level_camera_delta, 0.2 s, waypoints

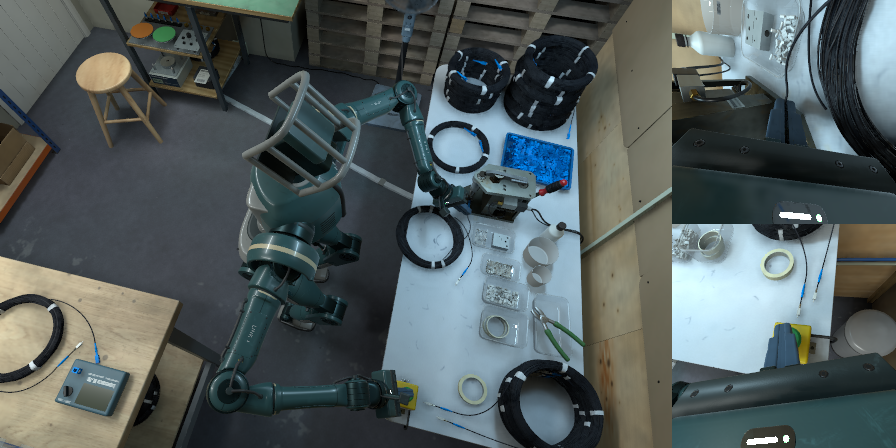R 195 1190 76, 71 70 6, 8 0 -100, 0. L 460 1259 676, 75 64 -19, -61 77 17, 2. Base. Camera 2053, 0 90 44, 100 0 0

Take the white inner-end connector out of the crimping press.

R500500500500500500501 L492495502500501500498 B500500500
